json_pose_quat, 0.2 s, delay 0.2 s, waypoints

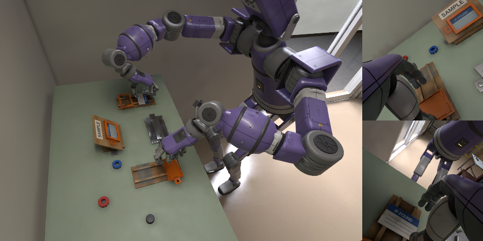R 552 -164 57, 0 0 -100, -99 16 0, 49, tips 15 15 124, 23 79 125, 6 79 125, -10 40 66. L 579 183 67, 1 0 -100, -100 7 -1, 61, tips 15 -9 124, 24 -84 125, 6 -85 126, -10 -40 66. Camera 794 545 690, -37 -58 -72, -89 44 10
{"right": {"position": [0.552, -0.164, 0.057], "rotation": [0.001, 0.647, -0.762, -0.001], "gripper": 0.049, "thumb": [0.015, 0.015, 0.124], "index": [0.023, 0.079, 0.125], "middle": [0.006, 0.079, 0.125], "ring": [-0.010, 0.040, 0.066]}, "left": {"position": [0.579, 0.183, 0.067], "rotation": [0.003, -0.681, 0.732, 0.000], "gripper": 0.061, "thumb": [0.015, -0.009, 0.124], "index": [0.024, -0.084, 0.125], "middle": [0.006, -0.085, 0.126], "ring": [-0.010, -0.040, 0.066]}}

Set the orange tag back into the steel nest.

{"left": {"position": [0.581, 0.213, 0.061], "rotation": [0.004, -0.684, 0.729, -0.001], "index": [0.024, -0.085, 0.125]}}
